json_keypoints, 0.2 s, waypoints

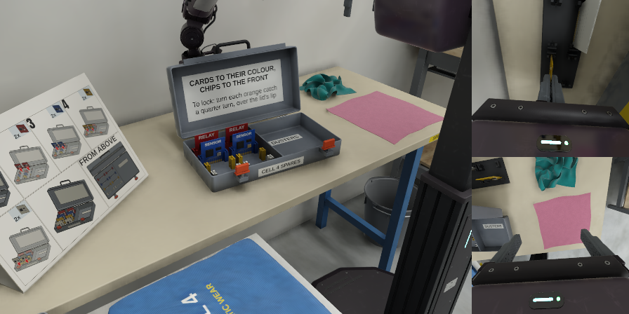R 417 -153 328, 0 0 -100, 0 -100 0, 110. L 584 345 77, 1 0 -100, -100 -5 -1, 1. Base. Camera -532 871 638, 73 -44 -53, -52 -86 0
{"right": {"points": [417.1, -152.9, 448.3, 416.8, -88.1, 328.3, 416.8, -218.1, 328.4]}, "left": {"points": [583.0, 344.6, 197.3, 573.1, 344.1, 77.3, 594.3, 345.1, 77.4]}, "base": [0.0, 0.0, 0.000]}

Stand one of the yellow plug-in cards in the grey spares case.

{"right": {"points": [416.8, -153.0, 448.4, 416.7, -88.1, 328.3, 416.6, -218.1, 328.4]}, "left": {"points": [582.9, 344.5, 205.1, 571.3, 343.9, 85.1, 594.3, 345.0, 85.1]}, "base": [-0.3, 0.0, 0.000]}
